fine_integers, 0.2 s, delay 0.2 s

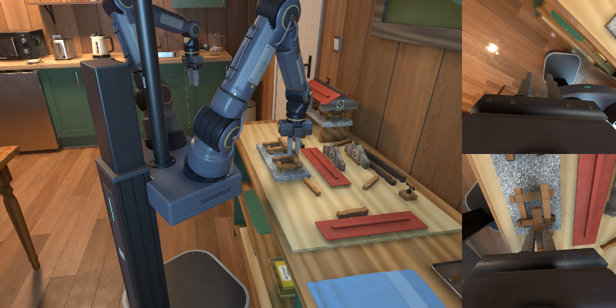R 394 -211 109, 0 0 -100, 84 -54 0, 15. L 316 327 283, 0 0 -100, 0 -100 0, 29. Base. Camera -418 -873 610, 55 71 -44, 78 -62 -1
39371,-21052,10917,27572,14993,-74,1509,31611,32713,28297,-31411,35,-19,2903,0,0,0

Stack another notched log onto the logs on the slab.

38132,-16252,9796,27188,15751,-25,9,31623,32741,28284,-31411,35,-22,2903,-1,5,4
